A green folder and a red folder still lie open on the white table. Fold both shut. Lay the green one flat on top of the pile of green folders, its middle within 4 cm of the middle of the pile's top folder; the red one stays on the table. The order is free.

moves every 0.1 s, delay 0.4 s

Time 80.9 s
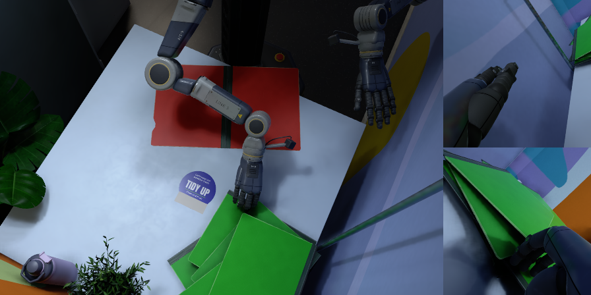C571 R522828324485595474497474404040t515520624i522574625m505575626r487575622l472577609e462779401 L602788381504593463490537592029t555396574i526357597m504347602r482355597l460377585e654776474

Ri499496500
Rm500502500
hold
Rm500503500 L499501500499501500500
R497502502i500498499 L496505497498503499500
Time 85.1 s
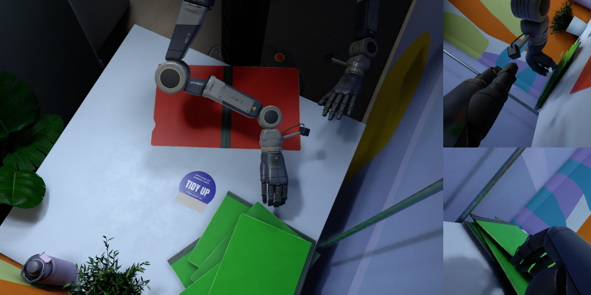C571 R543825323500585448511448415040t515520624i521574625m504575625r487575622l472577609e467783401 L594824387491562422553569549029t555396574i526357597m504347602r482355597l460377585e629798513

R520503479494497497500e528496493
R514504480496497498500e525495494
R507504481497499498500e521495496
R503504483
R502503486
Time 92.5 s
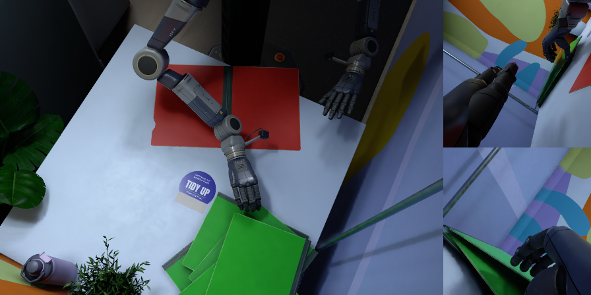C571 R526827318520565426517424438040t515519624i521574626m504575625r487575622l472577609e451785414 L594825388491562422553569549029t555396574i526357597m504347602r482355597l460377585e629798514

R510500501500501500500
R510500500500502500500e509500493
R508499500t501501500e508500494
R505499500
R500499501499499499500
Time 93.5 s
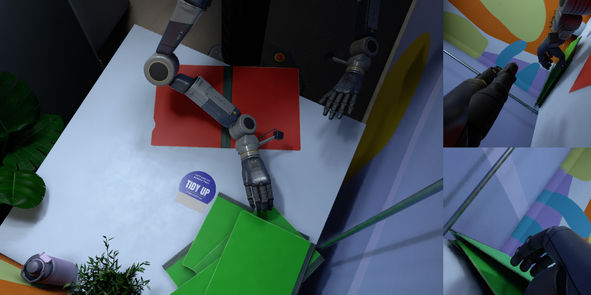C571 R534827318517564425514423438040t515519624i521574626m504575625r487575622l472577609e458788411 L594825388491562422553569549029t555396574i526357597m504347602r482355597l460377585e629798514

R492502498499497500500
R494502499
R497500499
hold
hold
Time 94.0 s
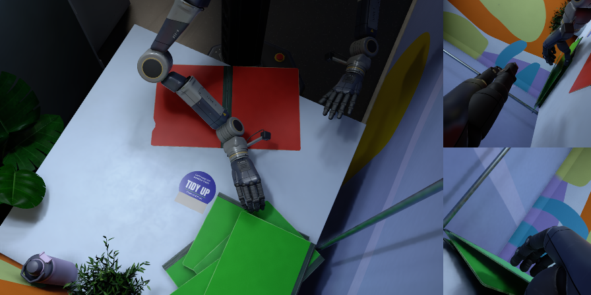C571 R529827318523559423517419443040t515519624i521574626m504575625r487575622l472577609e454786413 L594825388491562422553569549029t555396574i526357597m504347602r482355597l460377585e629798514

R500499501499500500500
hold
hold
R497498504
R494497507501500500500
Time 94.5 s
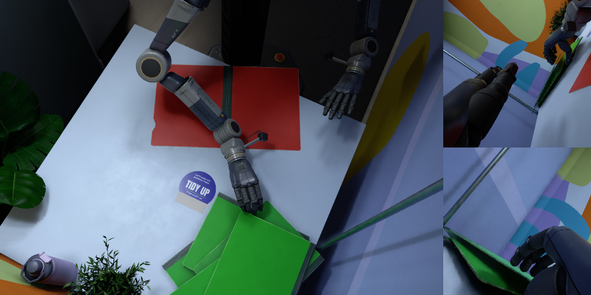C571 R527828317524559423518419444040t515519624i521574626m504575625r487575622l472577609e453785412 L594825388491562422553569549029t555396574i526357597m504347602r482355597l460377585e629798514

R489497509502500500500
R485497510502500501500
R482498510503500501500
R481500509503500501500
R483501506503500501500
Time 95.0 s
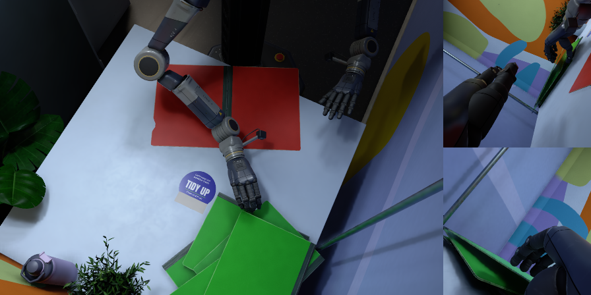C571 R526827319524560423518420443040t515519624i521574626m504575625r487575622l472577609e451785414 L594825388491562422553569549029t555396574i526357597m504347602r482355597l460377585e629798514

R485500502
R487500498
R489500495
R489500494
R489499495e496492496
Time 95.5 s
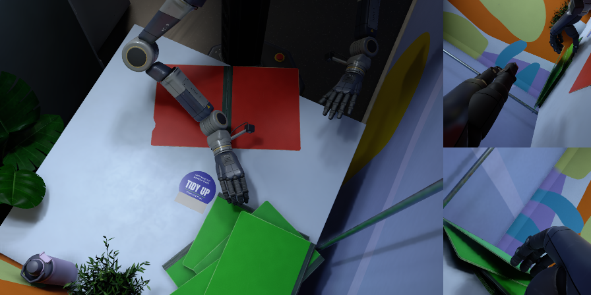C571 R516828323522564426519423439040t515519624i521574626m504575625r487575622l472577609e443783419 L594824388491562422553569549029t555396574i526357597m504347602r482355597l460377585e629798514

R489499496
R488499495500500500500t499500500
R488500496
R488500496
R489499496
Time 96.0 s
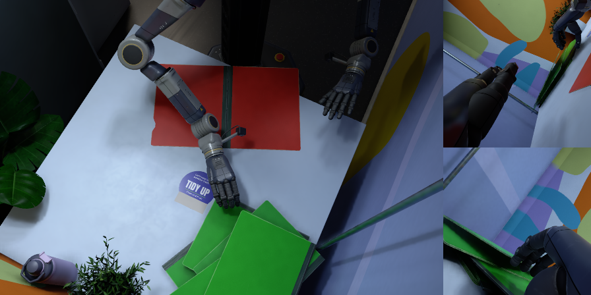C571 R510828321523564427519423439040t516519624i521574626m504575625r487575622l472577609e441780419 L594825388491562422553569549029t555396574i526357597m504347602r482355597l460377585e629798514

R489498495
R489499495
R489499495
R489499495
R490499495
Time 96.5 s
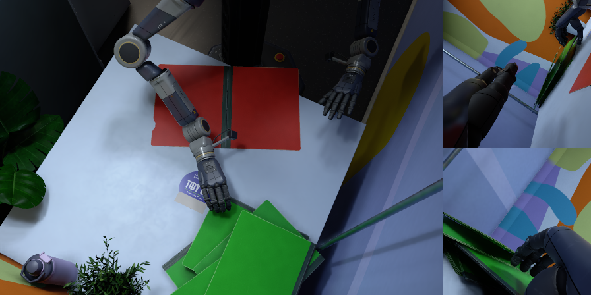C571 R503828318523564427519423439040t515519624i521574626m504575625r487575622l472577609e439777419 L594825388491562422553569549029t555396574i526357597m504347602r482355597l460377585e629798514

R493499497
R495499498
R498499502
R501499506
R502499511
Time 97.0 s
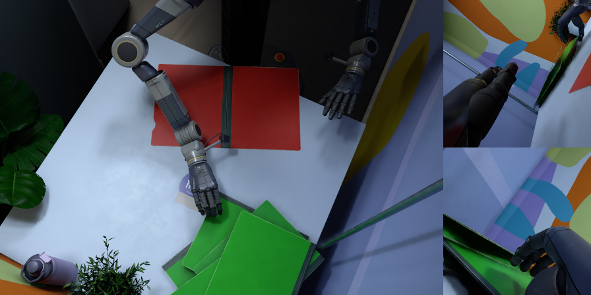C571 R497828314523564427519423439040t515519624i521574626m504575625r487575622l472577609e438774418 L594825388491562422553569549029t555396574i526357597m504347602r482355597l460377585e629798514

R503499513
R503499511
R502500508
hold
R500499502
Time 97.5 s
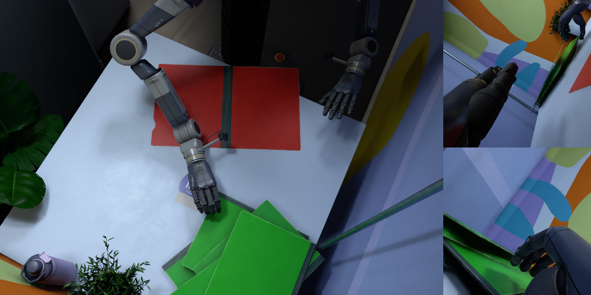C571 R497828317523564427519423439040t515519624i521574626m504575625r487575622l472577609e437774419 L594825388491562422553569549029t555396574i526357597m504347602r482355597l460377585e629798514

hold
hold
hold
hold
hold
hold
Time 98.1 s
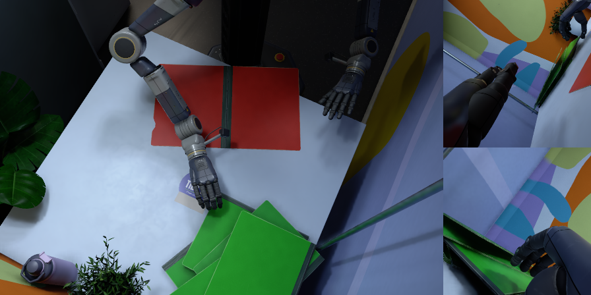C571 R498828320523564427519423439040t515519624i521574626m504575625r487575622l472577609e436775422 L594825388491562422553569549029t555396574i526357597m504347602r482355597l460377585e629798514

hold
hold
hold
hold
hold
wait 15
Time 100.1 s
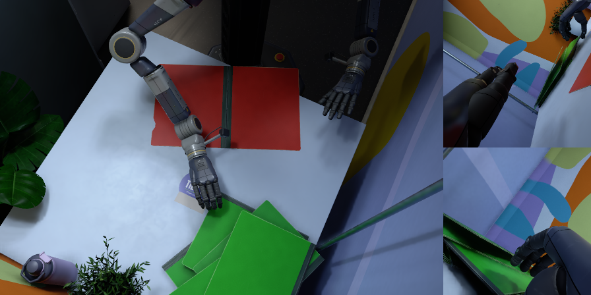C571 R497828320523564427519423439040t515519624i521574626m504575625r487575622l472577609e436775422 L594825388491562422553569549029t555396574i526357597m504347602r482355597l460377585e629798514

hold
hold
hold
hold
hold
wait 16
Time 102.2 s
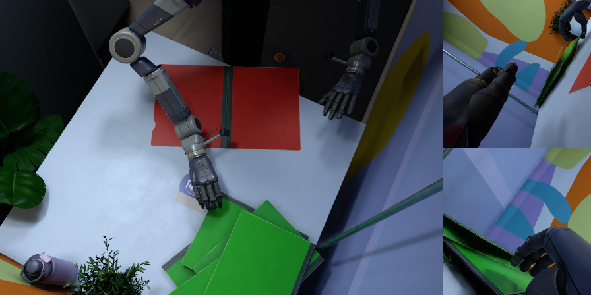C571 R497828320523564427519423439040t515519624i521574626m504575625r487575622l472577609e436775422 L594825388491562422553569549029t555396574i526357597m504347602r482355597l460377585e629798514

hold
hold
hold
hold
hold
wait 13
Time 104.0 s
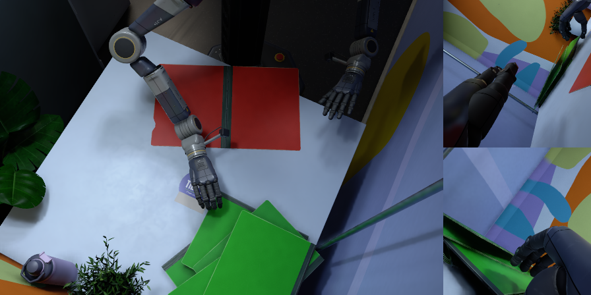C571 R497828320523564427519423439040t515519624i521574626m504575625r487575622l472577609e436775422 L594825388491562422553569549029t555396574i526357597m504347602r482355597l460377585e629798514

hold
hold
hold
hold
hold
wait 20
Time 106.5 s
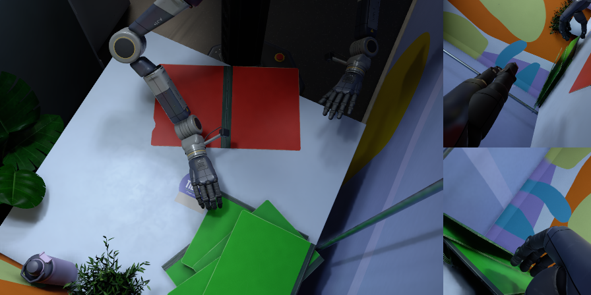C571 R497828320523564427519423439040t515519624i521574626m504575625r487575622l472577609e436775422 L594825388491562422553569549029t555396574i526357597m504347602r482355597l460377585e629798514

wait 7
R503499499501504500500
R505499497502508500500
R509499494503513501500
R510498493504516501500e519518495
R509499495504514501500
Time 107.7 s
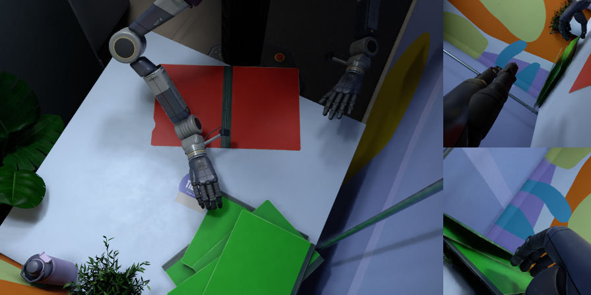C571 R497828320523564427519423439040t515519624i521574626m504575625r487575622l472577609e436775422 L594825388491562422553569549029t555396574i526357597m504347602r482355597l460377585e629798514

R506500496502510501500
R503500498501505500500
R501499500500502500500t501502500
hold
hold
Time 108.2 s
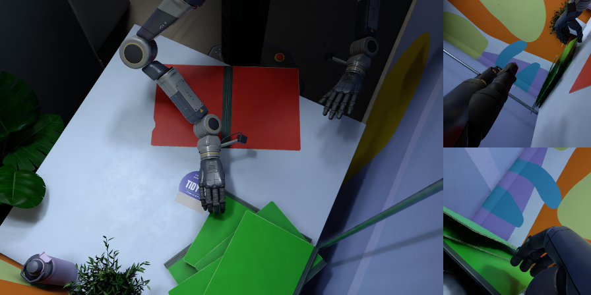C571 R501828316505569428505427431041t515518624i521574626m504575625r487575622l472577609e443783421 L594824388491562422553569549029t555396574i526357597m504347602r482355597l460377585e629798514

Rt501501500i500495500m500497501r500496500l500495500
R500500502i500494500m500496501r500495500l500494500
R500501503t501500500i500493500m500495500r500495500l500494500
R500502503i500493500m500494500r500495500l500495500
R500502503i500493500m500494500r500495500l500495500
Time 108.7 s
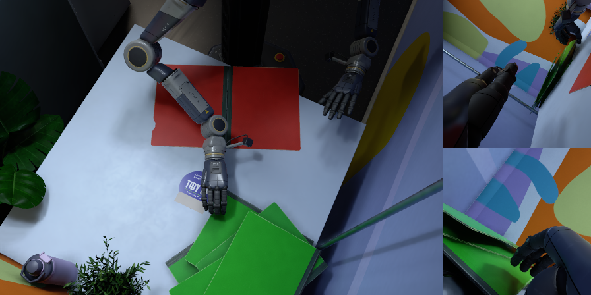C571 R501828316502569428502428431041t515519624i521574626m504575625r487575622l472577609e445784420 L594825388491562422553569549029t555396574i526357597m504347602r482355597l460377585e629798514

R500501503i500493500m500495500r500495500l500495500
R500501503i500493500m500494500r500495500l500495500
R500501503i500493500m500494500r500495500l500495500
R500501503i500493500m500495500r500495500l500495500
R500501503i500493499m500494499r500495500l501495500
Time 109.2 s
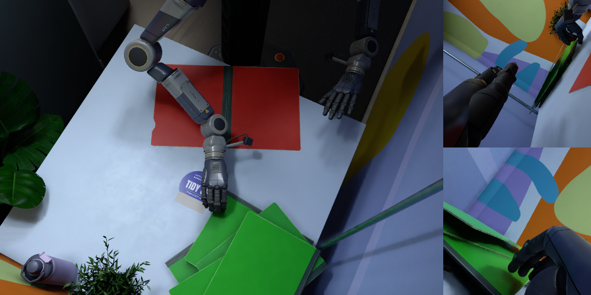C571 R501829317502569428502428431031t515519624i521563626m504566626r487566622l472567609e445785421 L594825388491562422553569549029t555396574i526357597m504347602r482355597l460377585e629798514

R500502503t499499500m500494500r500495500l501495500
Ri500497499m500495500r500495500l500495500
R500501502m500495500r500495500l500495500
R499501501t500503500m500499499r500494500l500496500
R497501500500499500500t500508499i500497499m500499499r500493500l500494500
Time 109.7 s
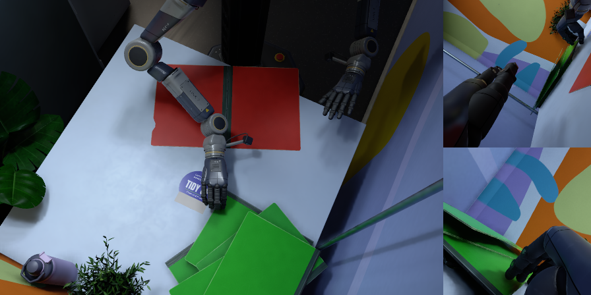C571 R501830318502569428502428431020t516520624i521552626m504558625r487559622l472560609e445786422 L594825388491562422553569549029t555396574i526357597m504347602r482355597l460377585e629798514

R495501499t500509499i500496499
R491501497500498500500t500508499i499495499m500497499r500496500l500496500
R486500496500497500500
R484501495501496500500t501505499i499495498
R484502494501496500500m500496499
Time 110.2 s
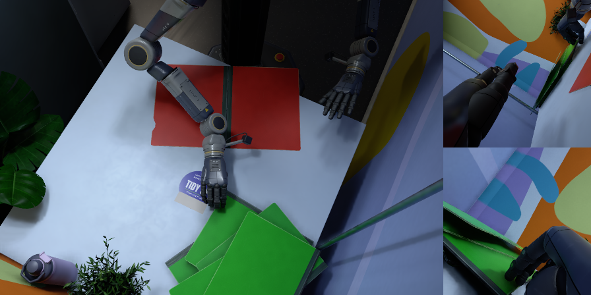C571 R501830318502569428502428431013t515525624i521551625m504555625r487550622l472552609e444786422 L594825388491562422553569549029t555396574i526357597m504347602r482355597l460377585e629798514

R484502494500496500500
R484502494500496500500
R484502493501496500500
R484502492501496500500
R485502492501495500500
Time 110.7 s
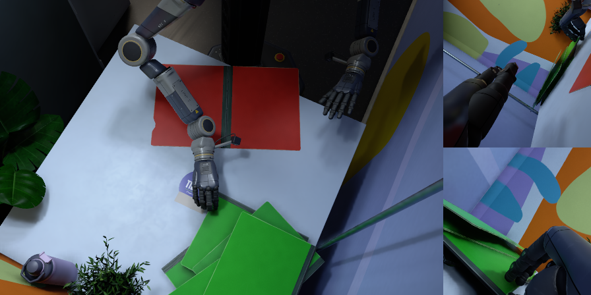C571 R495830316507569428507428431011t515526624i521550625m504554625r487547622l472549609e441782423 L594824388491562422553569549029t555396574i526357597m504347602r482355597l460377585e629798514

R486502492501496500500
R489502494501497500500
R492502496
hold
hold
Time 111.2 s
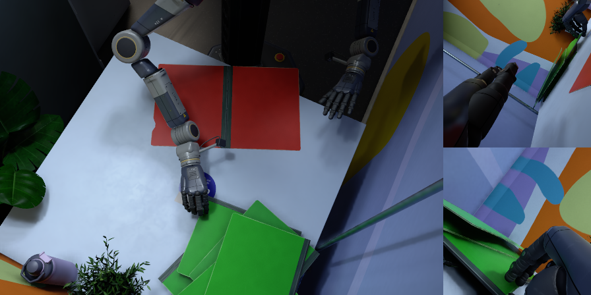C571 R489830313513569429513428432011t515525624i521550625m504554625r487547622l472549609e437778422 L594824388491562422553569549029t555396574i526357597m504347602r482355597l460377585e629798514

R496502501500500500500
R494502502
R491502504501499500500
R489502506
R490502506
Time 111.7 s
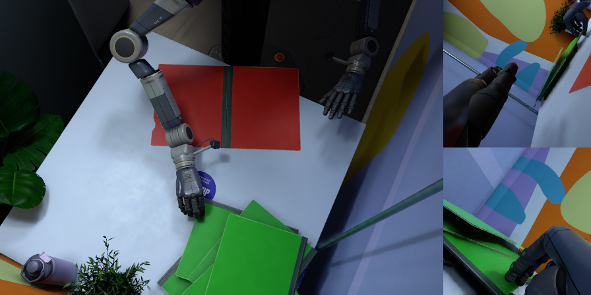C571 R486830312515569429515428433011t515525624i521550625m504554625r487547622l472549609e436775421 L594824388491562422553569549029t555396574i526357597m504347602r482355597l460377585e629798514

R493502505501499500500
Rm501495497
hold
hold
hold
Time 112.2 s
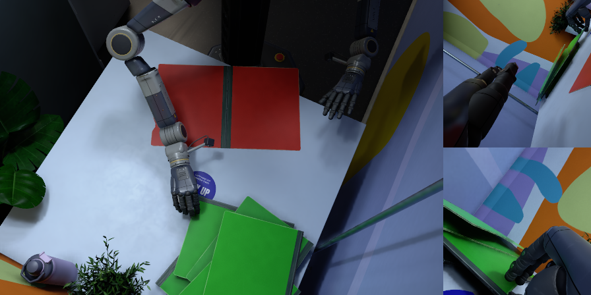C571 R482830313517569429516428433011t515527624i521551625m504555626r487547622l472549609e434773422 L594824388491562422553569549029t555396574i526357597m504347602r482355597l460377585e629798514

R500500500t501502500i500496499m500497499
R500499500t500501500i500499500m500499500
R500499499t500499500i500501500m500501500r500501500l500501500
R501498498t500498499i500505500m500503500r500503500l500503500
R501498498t500497500m500505500r500504500l500504500
R501497499t500496500i500505500m500506500r500505500l500505500
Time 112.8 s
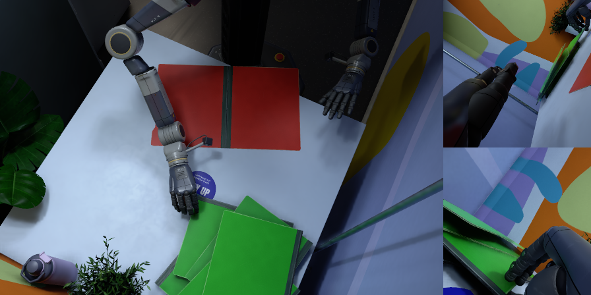C571 R481830314517569430516428433010t515527624i521550625m505554625r487547622l472549609e434772423 L594824388491562422553569549029t555396574i526357597m504347602r482355597l460377585e629798514

R500496503t500490500i500517500m500515500r500519500l500519500
R498496508t500490500i500515500r500526501l500522500
R497497510t500494501i500516500m500513501r500520500
R498497511t500500501m500506500l501510500
R498498511t500504501
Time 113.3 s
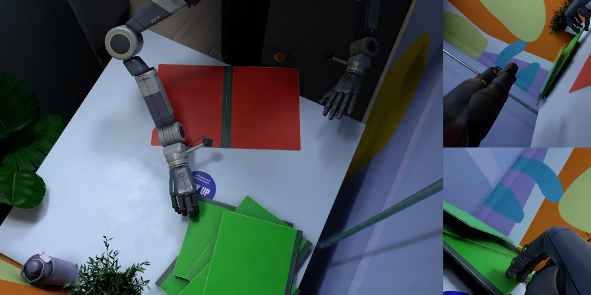C571 R481829313517570430516428432020t515523624i521556625m505559625r487552622l472554609e434772422 L594825388491562422553569549029t555396574i526357597m504347602r482355597l460377585e629798514

R497499511t500504500
R498498510
R500498509500501500500
R499498512e496500508
R501497515499501500500e495500510
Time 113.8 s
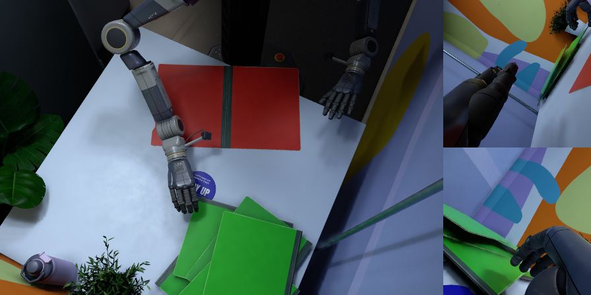C571 R480828317517570430516428432042t515517625i521574625m504574625r487575622l472576610e431772427 L594824388491562422553569549029t555396574i526357597m504347602r482355597l460377585e629798514

R505495515
R511493512499502500500
R517491508499503500500
R522489503498502500500
R523491497498502500500
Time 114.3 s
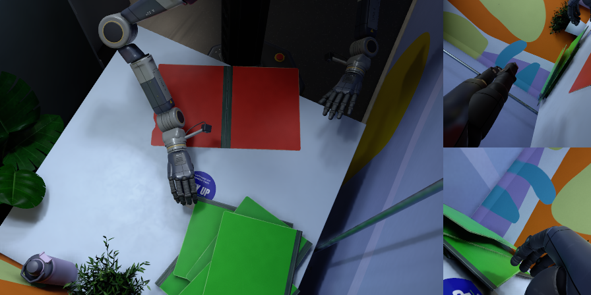C571 R480827324516569429515428433040t515519624i521574625m504574625r487575622l473577610e429772432 L594825388491562422553569549029t555396574i526357597m504347602r482355597l460377585e629798514

R524495491
R524498487499501500500
R522500485499502500500
R522501485
R521500485500501500500e516504479
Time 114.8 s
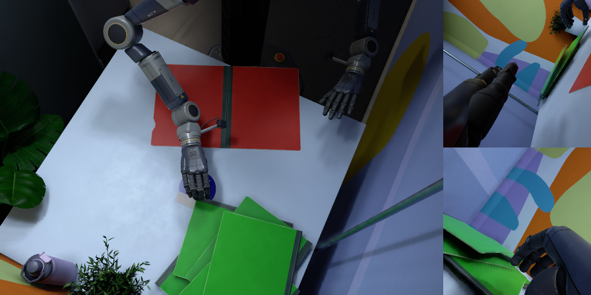C571 R489823326513567427513426434040t515519624i521574625m504574625r487575622l473577610e431777434 L594824388491562422553569549029t555396574i526357597m504347602r482355597l460377585e629798514

R516500489500501500500e513502483
R510500493e509502490
Re505501495
hold
R500498501
